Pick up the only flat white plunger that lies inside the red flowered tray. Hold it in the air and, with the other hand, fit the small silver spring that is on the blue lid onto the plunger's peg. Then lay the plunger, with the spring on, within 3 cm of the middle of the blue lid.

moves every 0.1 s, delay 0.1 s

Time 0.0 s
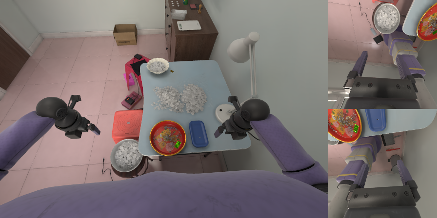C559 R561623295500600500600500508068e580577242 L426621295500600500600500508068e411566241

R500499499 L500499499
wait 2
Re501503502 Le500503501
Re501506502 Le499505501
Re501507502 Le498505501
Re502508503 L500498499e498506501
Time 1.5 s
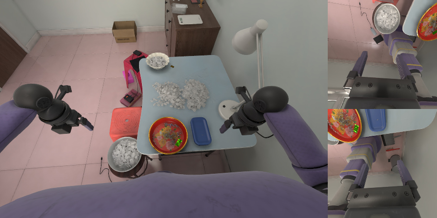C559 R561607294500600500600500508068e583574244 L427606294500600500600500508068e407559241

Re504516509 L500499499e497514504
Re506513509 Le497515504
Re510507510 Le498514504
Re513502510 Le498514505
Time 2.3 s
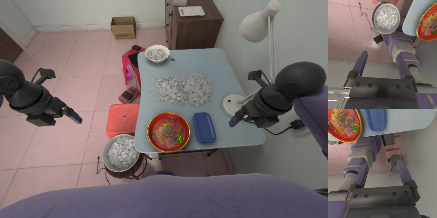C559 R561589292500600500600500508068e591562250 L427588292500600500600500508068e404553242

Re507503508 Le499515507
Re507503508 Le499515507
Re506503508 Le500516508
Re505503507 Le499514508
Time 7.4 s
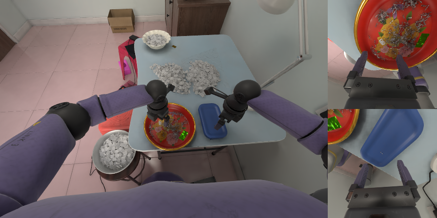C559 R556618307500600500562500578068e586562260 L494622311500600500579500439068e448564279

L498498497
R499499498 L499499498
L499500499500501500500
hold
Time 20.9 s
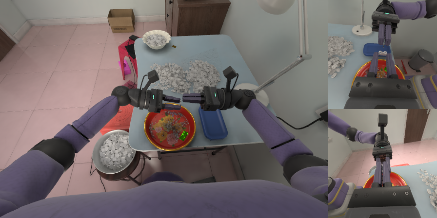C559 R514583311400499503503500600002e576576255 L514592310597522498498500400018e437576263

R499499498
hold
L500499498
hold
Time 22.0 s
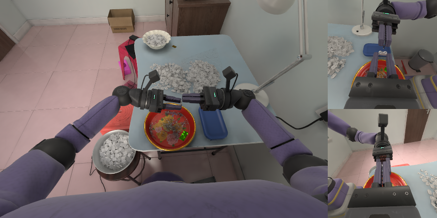C559 R514584311400499503503500600002e576577255 L514592311597522498498500400018e438576264

R499502498
R499502498
R499502499
R499502499
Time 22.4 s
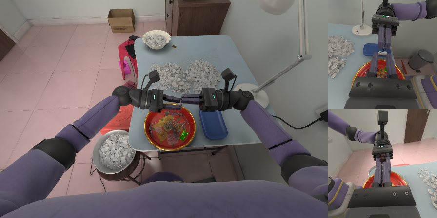C559 R514585311400499503503500600002e575577255 L514592311597522498498500400018e438576264

R499502498
R499503498
R499503499
R499502499
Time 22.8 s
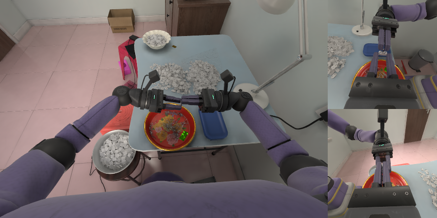C559 R514586311400499503503500600002e575577255 L514592311597522498498500400018e438576264

hold
R499501498
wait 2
L499499499
hold
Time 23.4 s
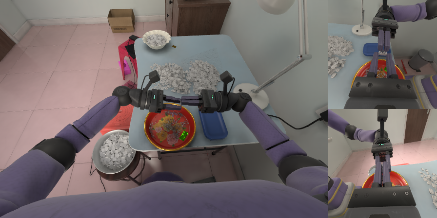C559 R514587310400499503503500600002e575578255 L514593310597523498498500400018e438576264

hold
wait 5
L499499499500500500522
hold
R500500499
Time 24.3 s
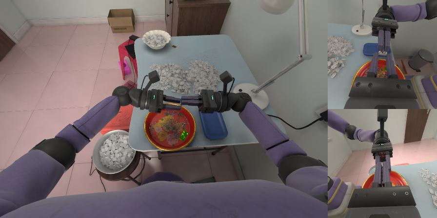C559 R514587310400499503503500600002e575578255 L514593311597523498498500400029e438576264

hold
hold
hold
R503499498500500498500 L492497498
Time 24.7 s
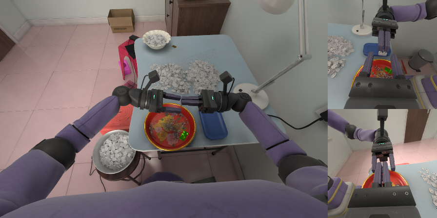C559 R514587311400499503503500600002e575578255 L514593311597523498498500400040e438576264

R507500498500500496500 L484494499
R509502499500500491500 L480493499
R510503500500500486500 L479494499
R512504500499500484500 L479495499
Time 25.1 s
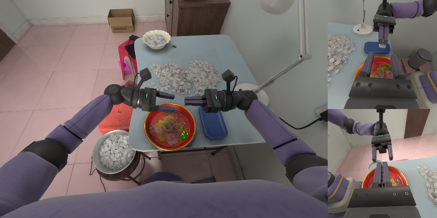C559 R518588311401513503503500600002e579574255 L506591311597523498498500400040e433575262

R513506499499500482500 L479494499
R514507500500500481500 L480494500
R514507500500500481500 L481495499
R514507501500500482500 L483496499
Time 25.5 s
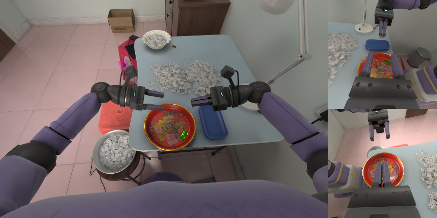C559 R524591311408539503503500600002e585567256 L497588311597523498498500400040e428573260

R514509501499500482500 L487496499
R514510501499500481500 L490497499
R514510501500500481500 L492498499
R515511501500500481500 L495499499
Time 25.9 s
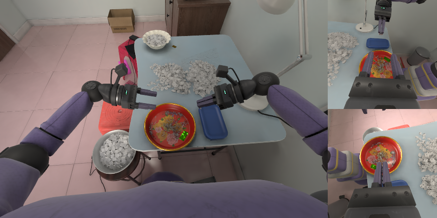C559 R531596312423563502503500600002e587562258 L493587311597523498498500400040e426572259

R514512501499500482500 L498499499
R514512501499500482500
R514513501500500481500
R514514501500500481500
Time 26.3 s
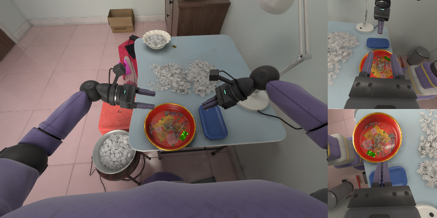C559 R537602313443582502503500600002e588560261 L492587311597523498498500400040e426572259

R513515501499500481500 L499499498
R512516501499500481500
R511516501500500481500
R511517501500500482500
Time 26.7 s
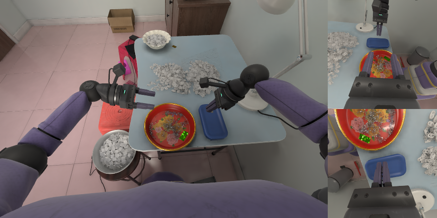C559 R543609314469595501503500600002e585560265 L492587311597523498498500400040e426572259

R511518501500500482500
R510519501500500481500
R508520500500500482500
R507524500500500489500
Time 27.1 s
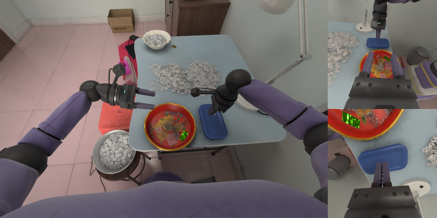C559 R547618315496600500503500600002e580563268 L492587311597523498498500400040e426572259

R505526500500500496500
R503522499
R501516499
R500510499
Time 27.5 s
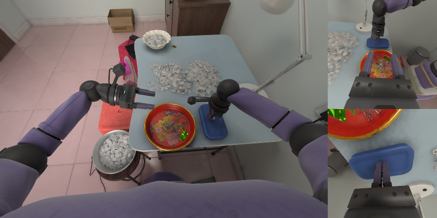C559 R549628316500600500503500600002e577566269 L492587311597523498498500400040e426572259

R499505498
R500502498
R500501499
hold
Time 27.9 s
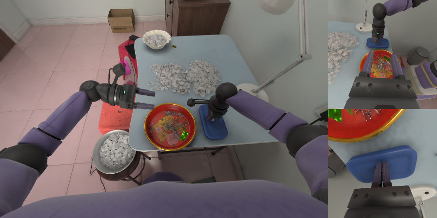C559 R549630315499600500503500600002e577567268 L492587311597523498498500400040e426572259

hold
hold
R500499499500500500520
hold
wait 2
